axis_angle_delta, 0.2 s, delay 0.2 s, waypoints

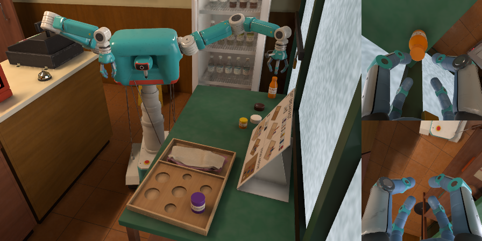R 329 -165 221, 0 -1 -100, 54 84 -1, 32, tips 0 -22 123, 23 0 123, 0 23 123, -23 0 123. L 224 780 171, -1 1 -100, -37 -93 0, 46, tips 0 29 124, 30 0 123, 0 -30 123, -30 0 123. Base. Camera 1736 235 841, -83 -1 -55, 0 100 -3

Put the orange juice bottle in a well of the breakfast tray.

right position: 0.1 0.1 0.0; rotation: -0.52 -0.84 0.13 0.1; gripper: 3.3; index: 0.0 0.0 0.1; middle: 0.0 0.0 0.0; ring: -0.1 0.0 0.0
left position: 0.2 -0.2 -0.6; rotation: -0.43 -0.43 -0.79 0.7; gripper: 4.6; index: 0.0 0.0 0.0; middle: 0.0 0.0 0.0; ring: 0.0 0.0 0.0
base: -0.1 0.0 0.0
